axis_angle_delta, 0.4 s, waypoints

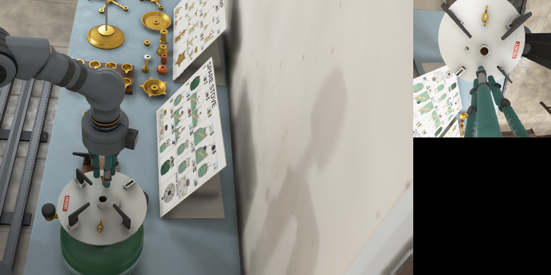R 505 7 294, 1 0 -100, -71 -71 -1, 27. Camera 568 -783 1391, 13 64 -76, 99 -3 15

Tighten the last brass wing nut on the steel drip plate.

position: 0.0 0.0 0.0; rotation: 0.00 -0.01 1.00 53.5
